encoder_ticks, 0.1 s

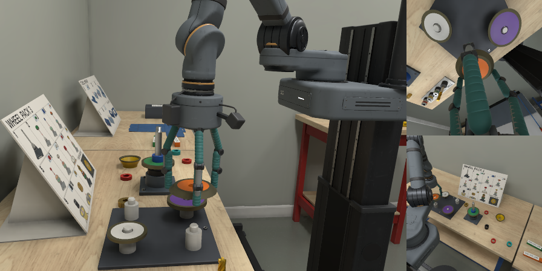R joints -21 -19 42 122 -5 18 37, 449 265 132, 1 0 -100, 0 -100 0, 98. Torso joints 934. Base. Camera 535 909 403, -15 -96 -23, -99 15 4
1804,1829,2527,3436,1986,2250,2471,98,934,0,0,2048

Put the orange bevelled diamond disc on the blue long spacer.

1842,1835,2431,3471,1971,2326,2404,86,934,0,0,2048
